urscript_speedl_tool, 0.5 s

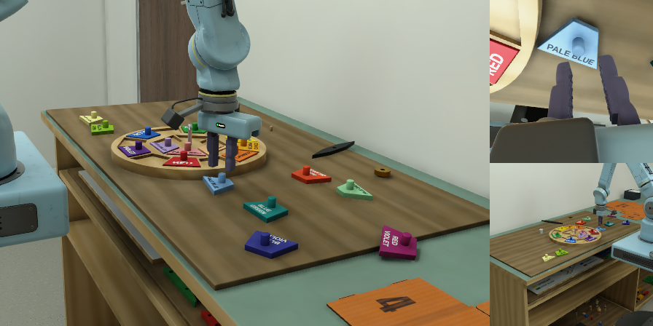R -37 307 957, 0 100 0, 81 0 -58, 25. Base. Camera 1126, 1 31 95, 100 -4 0

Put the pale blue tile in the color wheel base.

speedl(in_tool([0.014, 0.000, 0.042, 0.00, 0.00, 0.00]), a=5)
rq_move(181)
set_base([0.000, 0.000, 0.000])
